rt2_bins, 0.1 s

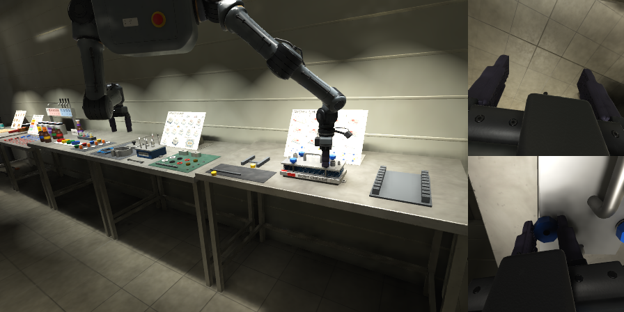R 62 -658 101, 0 -1 -100, 95 -32 0, 31. L 342 361 260, 0 0 -100, -29 -96 0, 94. Base. Camera -1034 -328 505, 95 6 -30, 4 -100 -8

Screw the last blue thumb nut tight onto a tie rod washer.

0 128 128 128 128 129 128 132 128 128 128 128 128 128 0 128 128 128
